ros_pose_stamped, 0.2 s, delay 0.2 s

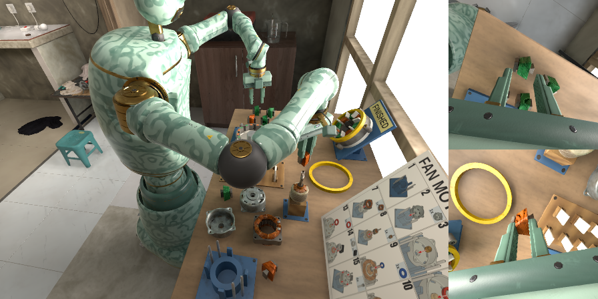R 544 -208 114, 1 0 -100, -89 -45 0, 18. L 429 189 73, 0 0 -100, 99 11 0, 34. Base. Camera 357 -752 593, -7 76 -64, 100 4 -7
right_pose: {position: {x: 0.5443, y: -0.2082, z: 0.1142}, orientation: {x: 0.851, y: -0.525, z: 0.003, w: 0.000}}
right_gripper: {position: 0.0183}
left_pose: {position: {x: 0.4288, y: 0.1889, z: 0.0731}, orientation: {x: -0.668, y: -0.744, z: -0.001, w: 0.001}}
left_gripper: {position: 0.0343}
base: {forward: 0.0000, left: 0.0000, turn_left: 0.000}

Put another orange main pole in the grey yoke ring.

right_pose: {position: {x: 0.4628, y: -0.1220, z: 0.1132}, orientation: {x: 0.955, y: -0.296, z: 0.002, w: 0.002}}
right_gripper: {position: 0.0001}
left_pose: {position: {x: 0.4287, y: 0.1889, z: 0.0732}, orientation: {x: -0.668, y: -0.744, z: -0.002, w: 0.001}}
base: {forward: 0.0002, left: -0.0002, turn_left: 0.000}
